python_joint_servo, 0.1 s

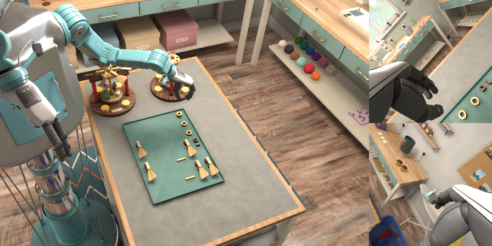R joints 112 29 -68 102 78 -109 73, 440 -115 615, 0 0 -100, 100 -8 0, 96, tips 15 -12 123, 21 106 124, 4 106 125. L joints -22 29 32 120 12 -82 43, 285 542 197, 0 0 -100, -56 -83 0, 22, tips 15 -28 124, 24 -66 126, 7 -65 125. Torso joints 559. Base. Camera 966 -324 1208, -42 54 -73, 76 65 4
right.servo_j([1.948, 0.502, -1.195, 1.783, 1.353, -1.898, 1.267])
right.gripper.move(0.096)
right.move_thumb(0.015, -0.012, 0.123)
right.move_index(0.021, 0.106, 0.124)
right.move_middle(0.004, 0.106, 0.125)
left.servo_j([-0.377, 0.503, 0.555, 2.088, 0.206, -1.431, 0.752])
left.gripper.move(0.022)
left.move_thumb(0.015, -0.028, 0.124)
left.move_index(0.024, -0.066, 0.126)
left.move_middle(0.007, -0.065, 0.125)
torso.move(0.559)
base.move(0.000, 0.000, 0.000)

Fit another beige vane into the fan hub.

left.servo_j([-0.203, 0.457, 0.360, 2.006, 0.026, -1.491, 0.869])
left.move_thumb(0.015, -0.029, 0.124)
left.move_middle(0.007, -0.066, 0.125)
